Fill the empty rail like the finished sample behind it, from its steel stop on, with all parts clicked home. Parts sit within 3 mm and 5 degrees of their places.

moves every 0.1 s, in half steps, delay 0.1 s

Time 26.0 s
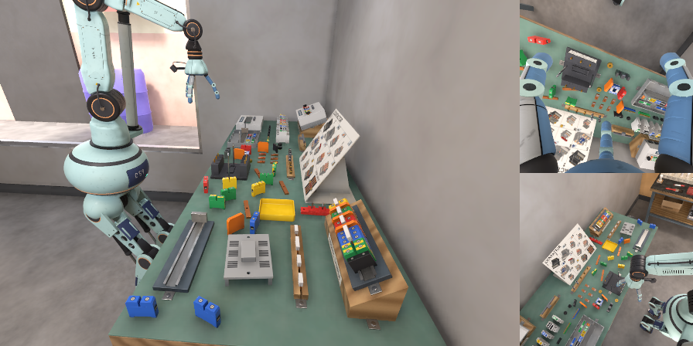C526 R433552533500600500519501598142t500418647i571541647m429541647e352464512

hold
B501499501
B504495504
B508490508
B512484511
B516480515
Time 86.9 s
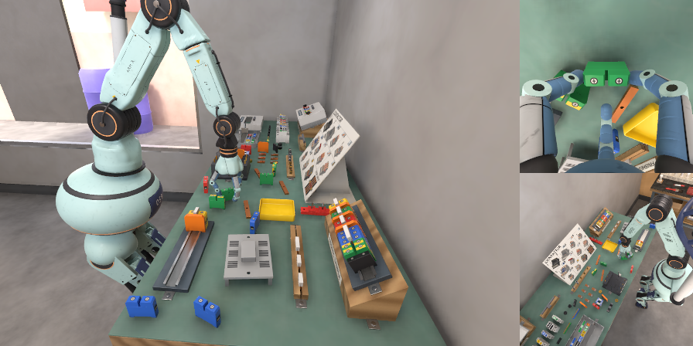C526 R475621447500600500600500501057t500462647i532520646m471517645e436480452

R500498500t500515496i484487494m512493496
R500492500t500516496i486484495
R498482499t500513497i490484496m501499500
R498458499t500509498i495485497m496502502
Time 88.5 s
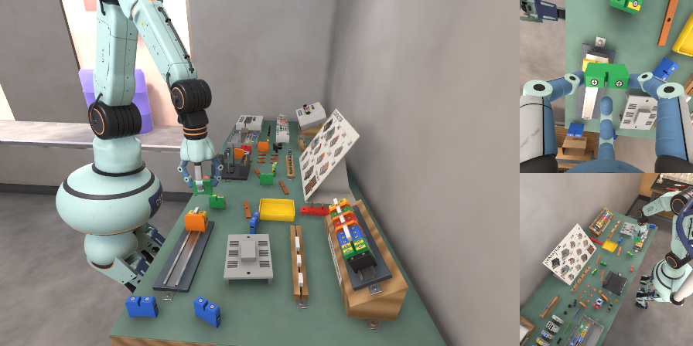C526 R458594407501600503593501463046t500463647i529521646m483510642e411468445

R474536437499518502500t500505499i498493499m493504502
R486554463t500506499i495492498m497502501
R494566484500504500500t500510498i490490497m503498499
R499568496t500514497i484487495m509495497
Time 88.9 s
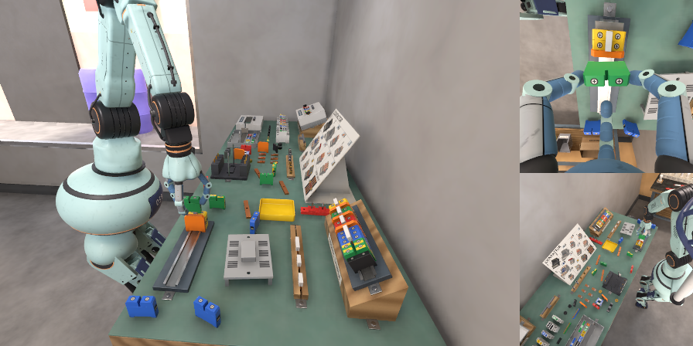C526 R453602393500600504587502451055t500462647i533520647m475515645e418473433

R500560500498502499500t500516496i482486494m511494496
R500540500t500513497i486486495m506496498
R500520500t500510497i492486496m498501500
R500508500t500507498i497487497m493504502
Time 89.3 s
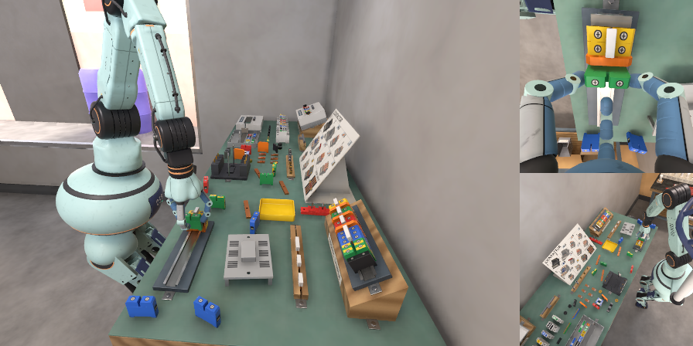C526 R453613393500600504586501450045t500463647i529522647m484509642e424477428

Rt500506499i498489498m492505503
Rt500505499i498491499m493504503
Rt500504499i497493499m494503502
R500500500t500506498i494492498m498501500
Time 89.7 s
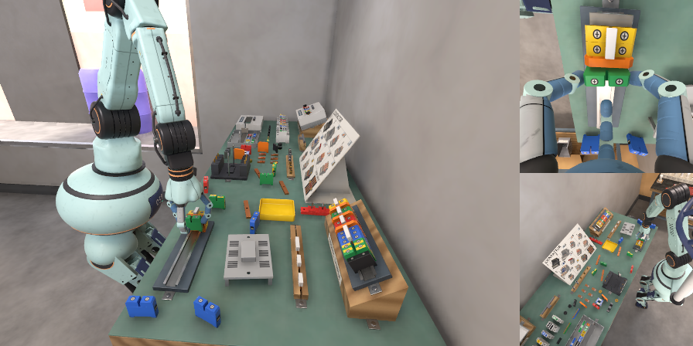C526 R453614393500600503587501450054t500462647i533520647m476514645e424477428

R499508502502506501500t500508498i492491497m502499499
R501514502502510501500t500511498i487489496m507496498
R501514504t500515496i483486494m511494496
R500512506500502500500t500515496i483485493
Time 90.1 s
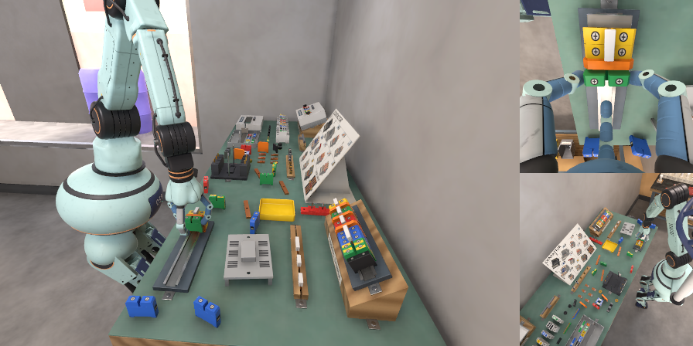C526 R453616393500600504584502446051t500463647i532521647m478513644e425478427

R500512506496502501500t500512497i488485495m503498499
R500512506494500500500t500509498i493486497m496502502
R501506504t500507498i497488498m492504503
R502502501498500499500t500505499i498490499m492505503
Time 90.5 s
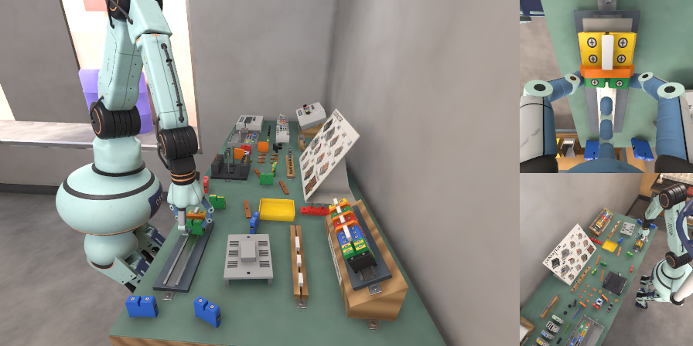C526 R453618395500600501584501446047t500463647i530521646m482510643e426479427

Rt500504499i498492499m493504502
Ri498493499
Ri497494499m499500500
Rt500502500i499498500m502499500
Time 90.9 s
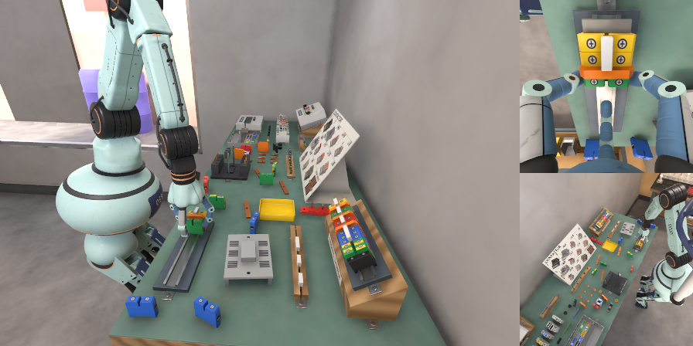C526 R453618395500600501584500446055t500462647i532520646m474515645e426479427

Rt500499500i500501500m501499499
Rt500497500i502502500m499501500
Rt500495500i504502500m496502500
Rt500491500i509503500m487508501
Rt500494500i506501500m487507501
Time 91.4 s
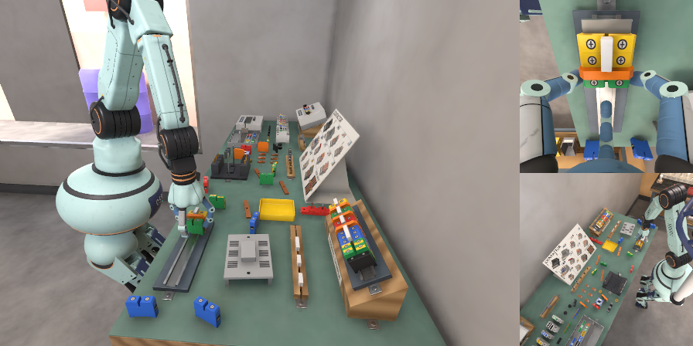C526 R453618395500600501584500446060t500458647i534523646m473515645e427479427

Rt500498500m489506501
hold
hold
Rm499501500
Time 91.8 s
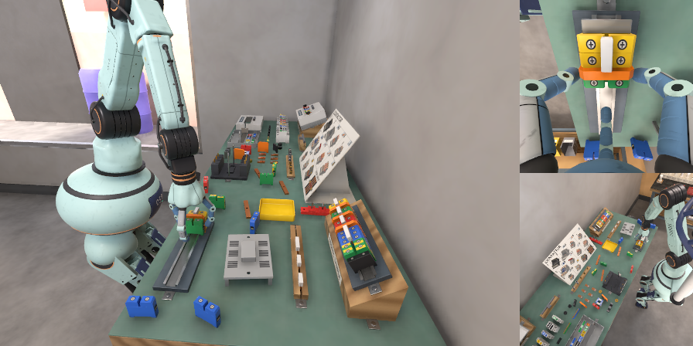C526 R453618395500600501584500446075t500454647i539523646m461522646e427479427

R498498499
R498494499
R502484501498500499500
R506474502497500497500
R515470500495502495500
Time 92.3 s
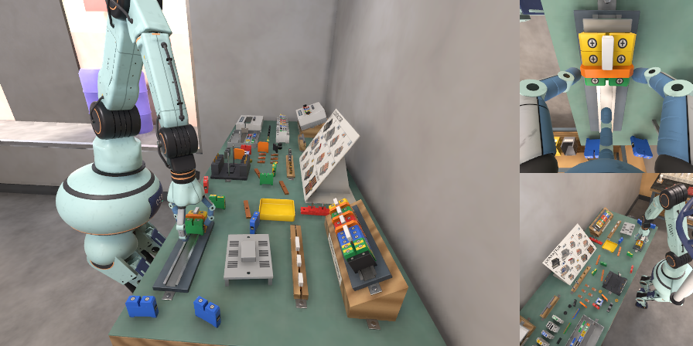C526 R453616395501600500584499446075t500454647i539523646m461522646e424477430

R524472496493502494500
R537482494495500495500
R543494494495500495500
R535506495
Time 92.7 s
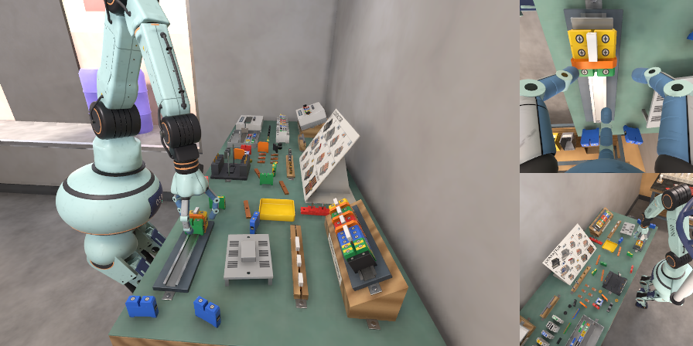C526 R459611394505600496584494446081t500446647i539523646m461522646e423476432

R525514499t500513499
R516524500t500519499
R514534502t500524499
R514542502t500527500
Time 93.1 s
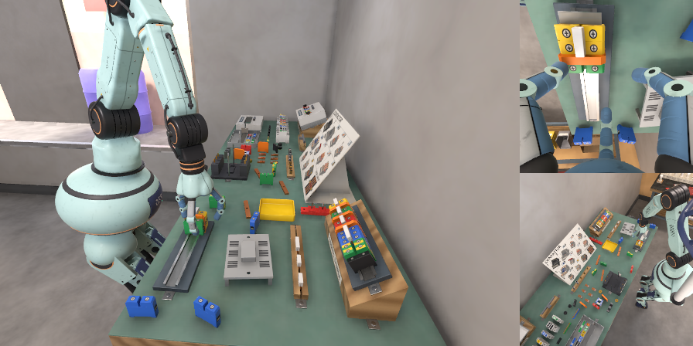C526 R460612393502600497585496448085t500439645i539523646m461522646e426477431

R516546500t500529500
R518544501t500531500
Rt500535499
Rt500537498
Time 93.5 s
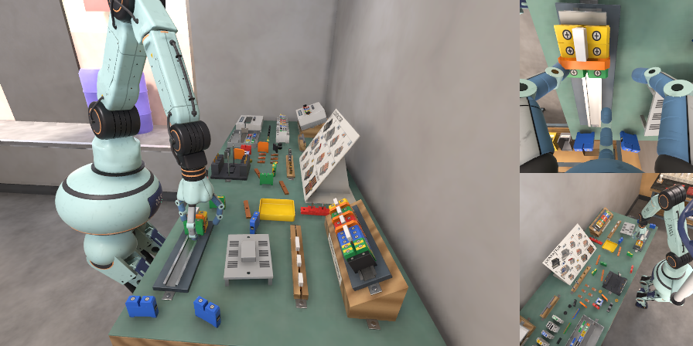C526 R459616393500600498585499448085t500440646i539523646m461522646e428479429

Rt500540497
Rt500540496
Rt500540495
hold
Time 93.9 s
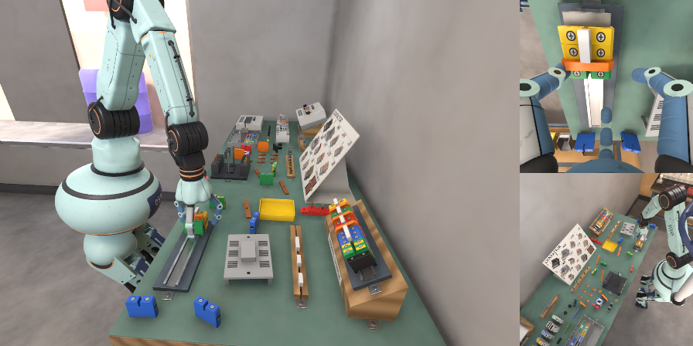C526 R458615393500600498586499448083t500443647i539523646m461522646e428479429

Rt500540494
R532526499t500541493
R532534499
R532532499t500542492
hold
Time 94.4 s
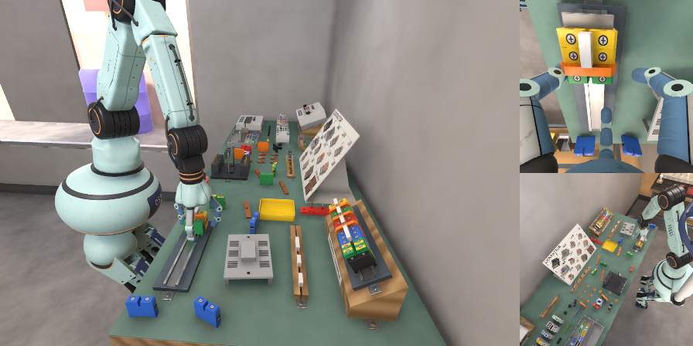C526 R458618394501600498586498449083t500442647i539523646m461522646e429480428

R534512497t500544491
hold
hold
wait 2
R535522495
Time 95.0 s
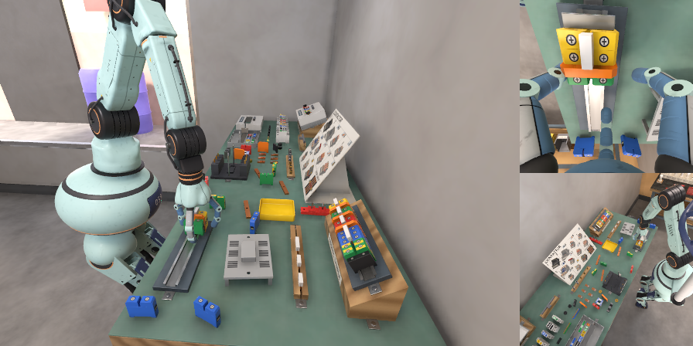C526 R458618394502600498586498449083t500442646i539523646m461522646e429480428

R535532495
hold
R537520496
Rt500543490
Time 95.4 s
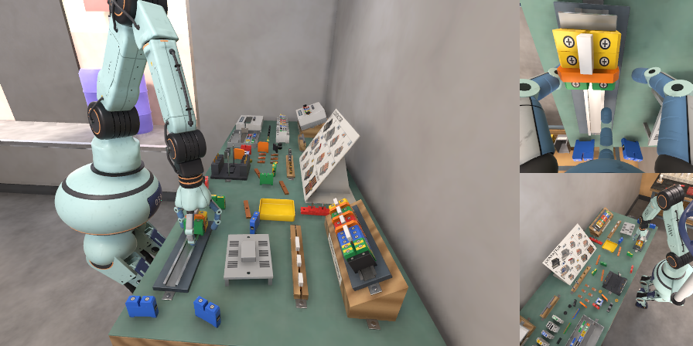C526 R458621394502600498586498449083t500443646i539523646m461522646e430481426

hold
R508502500499500502500t500539492i504502500m496503500
hold
hold
hold
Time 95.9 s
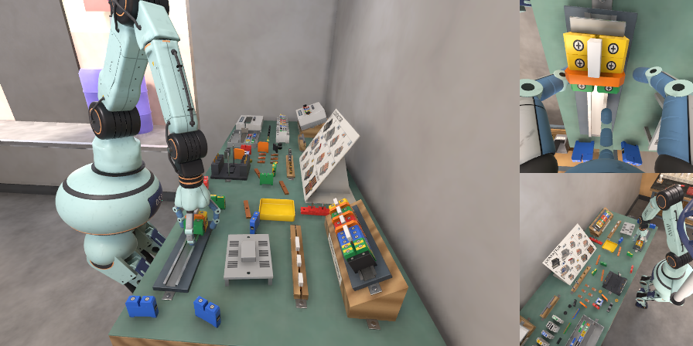C526 R456621395498600500588501452083t500450646i542525646m458525646e430481427

Rt500532493
R515502492t500515499i495496500m505496500
R504500493t500523496i475485494m525485494
R496494491t500539489i455474480m545474480
